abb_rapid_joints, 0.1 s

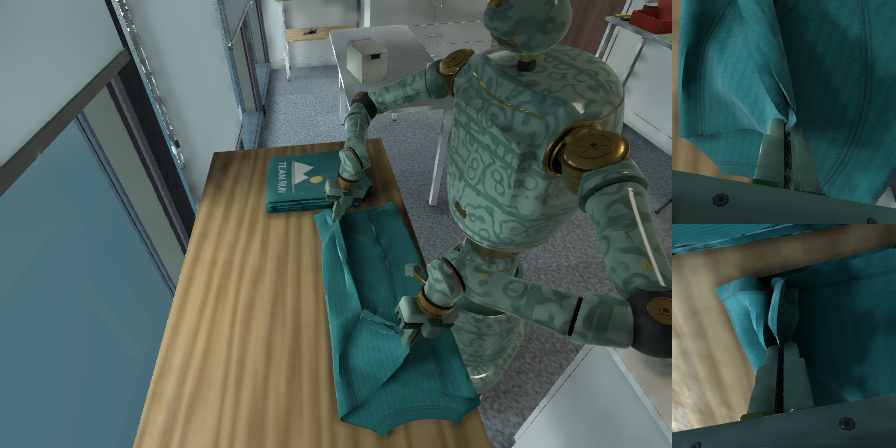R joints 65 39 -78 112 80 -104 20, 471 -161 847, 28 -3 -96, -95 12 -28, 3. L joints 70 69 -82 121 82 -81 -18, 447 308 879, 30 -3 -95, -95 12 -30, 3. Torso joints 318. Base. Camera 690 684 1617, -18 -71 -68, -96 28 -4
T_ROB_R: MoveAbsJ [64.7,39.3,-78.5,112.0,79.5,-103.9,20.2], vmax, fine, tool0;
T_ROB_R: g_MoveTo 2.8;
T_ROB_L: MoveAbsJ [70.1,69.1,-81.9,121.1,82.0,-80.9,-17.5], vmax, fine, tool0;
T_ROB_L: g_MoveTo 3.0;
Set_torso [318.3];
Set_base [0.0,0.0,0.0];

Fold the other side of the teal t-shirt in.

T_ROB_R: MoveAbsJ [63.8,39.3,-79.2,113.5,76.2,-104.3,22.4], vmax, fine, tool0;
T_ROB_R: g_MoveTo 4.1;
T_ROB_L: MoveAbsJ [68.3,70.5,-82.2,122.7,78.0,-78.0,-17.6], vmax, fine, tool0;
T_ROB_L: g_MoveTo 4.7;
Set_base [0.0,-0.1,0.0];
